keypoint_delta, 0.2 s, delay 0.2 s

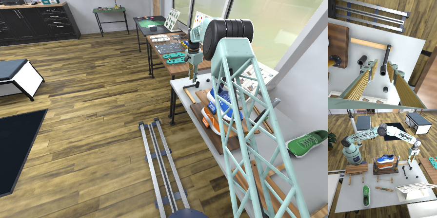R 251 603 905, 14 99 4, -38 1 92, 38. Base. Head 37 48. Camera 731, 0 74 67, 100 0 0

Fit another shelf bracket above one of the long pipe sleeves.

R494523520500500500508499503 B500500500 E500500
